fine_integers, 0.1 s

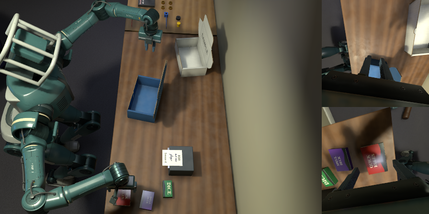R 413 -416 58, 0 0 -100, -100 3 0, 96. L 525 278 191, 1 0 -100, 98 -21 1, 25. Base. Camera 499 -802 1374, 6 52 -85, 100 -1 6
41268,-41599,5841,21879,-22521,38,9607,52522,27796,19073,24377,19713,52,2496,0,0,0

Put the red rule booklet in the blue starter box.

41168,-42099,3241,21965,-22438,44,9608,52512,27814,19069,24375,19714,52,2496,-1,21,0
